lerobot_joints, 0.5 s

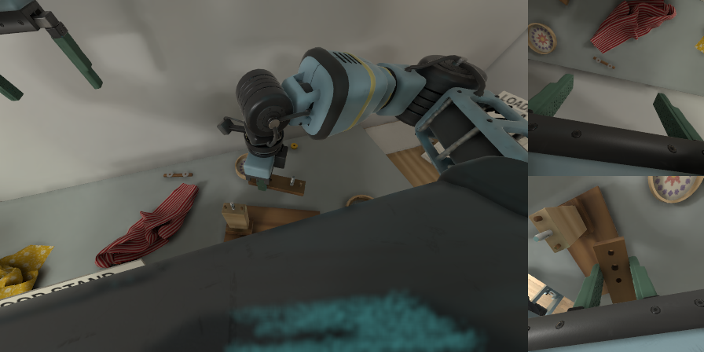R joints 106 29 -84 122 -92 96 33, 370 -84 211, 1 -1 -100, 86 -50 1, 35. L joints 124 37 -74 84 99 -115 51, 518 235 416, 0 0 -100, 0 100 0, 110. Torso joints 456. Base. Head -16 57. Camera 151 -19 578, 52 -15 -84, -28 -96 0
{"right_j1.pos": 106.3, "right_j2.pos": 29.2, "right_j3.pos": -84.4, "right_j4.pos": 121.7, "right_j5.pos": -91.6, "right_j6.pos": 95.7, "right_j7.pos": 32.6, "right_grip.pos": 32, "left_j1.pos": 124.4, "left_j2.pos": 37.0, "left_j3.pos": -73.9, "left_j4.pos": 83.9, "left_j5.pos": 99.5, "left_j6.pos": -115.2, "left_j7.pos": 50.7, "left_grip.pos": 100, "t1.pos": 455.5, "forward.pos": 0.0, "left.pos": 0.0, "turn_left.pos": 0.0, "pan.pos": -16.1, "tilt.pos": 57.2}

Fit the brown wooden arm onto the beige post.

{"right_j1.pos": 108.3, "right_j2.pos": 21.0, "right_j3.pos": -83.0, "right_j4.pos": 119.1, "right_j5.pos": -89.1, "right_j6.pos": 97.3, "right_j7.pos": 28.6, "right_grip.pos": 18, "left_j1.pos": 124.4, "left_j2.pos": 37.0, "left_j3.pos": -73.9, "left_j4.pos": 83.9, "left_j5.pos": 99.4, "left_j6.pos": -115.2, "left_j7.pos": 50.7, "left_grip.pos": 100, "t1.pos": 455.5, "forward.pos": -0.1, "left.pos": 0.0, "turn_left.pos": 0.0, "pan.pos": -16.0, "tilt.pos": 57.1}
